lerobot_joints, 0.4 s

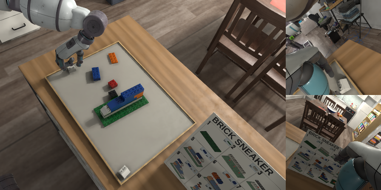R joints 122 67 -39 104 -102 105 -152, 671 -452 365, 0 0 -100, 100 0 0, 119, tips 21 -14 152, 30 130 154, 6 130 155. L joints 142 48 -109 93 124 -112 -139, 660 303 58, -3 1 -100, 99 -10 -3, 25, tips 21 -26 154, 23 -89 155, 9 -54 93. Torso joints 284. Base. Camera 505 -319 848, 37 36 -85, 82 -56 12
{"right_j1.pos": 121.6, "right_j2.pos": 67.2, "right_j3.pos": -38.6, "right_j4.pos": 103.8, "right_j5.pos": -101.9, "right_j6.pos": 105.1, "right_j7.pos": -151.9, "right_grip.pos": 100, "right_thumb_x.pos": 21.3, "right_thumb_y.pos": -13.6, "right_thumb_z.pos": 151.9, "right_index_x.pos": 29.9, "right_index_y.pos": 129.6, "right_index_z.pos": 153.6, "right_middle_x.pos": 5.8, "right_middle_y.pos": 130.3, "right_middle_z.pos": 154.5, "left_j1.pos": 141.6, "left_j2.pos": 47.7, "left_j3.pos": -109.4, "left_j4.pos": 93.4, "left_j5.pos": 124.3, "left_j6.pos": -112.4, "left_j7.pos": -139.3, "left_grip.pos": 21, "left_thumb_x.pos": 21.1, "left_thumb_y.pos": -26.2, "left_thumb_z.pos": 153.6, "left_index_x.pos": 22.6, "left_index_y.pos": -89.1, "left_index_z.pos": 154.5, "left_middle_x.pos": 8.9, "left_middle_y.pos": -54.0, "left_middle_z.pos": 93.0, "t1.pos": 284.1, "forward.pos": 0.0, "left.pos": 0.0, "turn_left.pos": 0.0}

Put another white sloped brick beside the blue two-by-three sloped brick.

{"right_j1.pos": 121.0, "right_j2.pos": 67.5, "right_j3.pos": -38.7, "right_j4.pos": 104.1, "right_j5.pos": -101.9, "right_j6.pos": 104.7, "right_j7.pos": -151.9, "right_grip.pos": 100, "right_thumb_x.pos": 21.2, "right_thumb_y.pos": -13.5, "right_thumb_z.pos": 151.9, "right_index_x.pos": 30.0, "right_index_y.pos": 129.5, "right_index_z.pos": 153.6, "right_middle_x.pos": 5.7, "right_middle_y.pos": 130.2, "right_middle_z.pos": 154.5, "left_j1.pos": 142.1, "left_j2.pos": 47.6, "left_j3.pos": -114.4, "left_j4.pos": 93.1, "left_j5.pos": 123.4, "left_j6.pos": -108.8, "left_j7.pos": -142.2, "left_grip.pos": 15, "left_thumb_x.pos": 21.1, "left_thumb_y.pos": -32.2, "left_thumb_z.pos": 152.6, "left_index_x.pos": 22.6, "left_index_y.pos": -85.1, "left_index_z.pos": 154.5, "left_middle_x.pos": 8.9, "left_middle_y.pos": -54.0, "left_middle_z.pos": 92.5, "t1.pos": 288.0, "forward.pos": 0.0, "left.pos": 0.0, "turn_left.pos": 0.0}
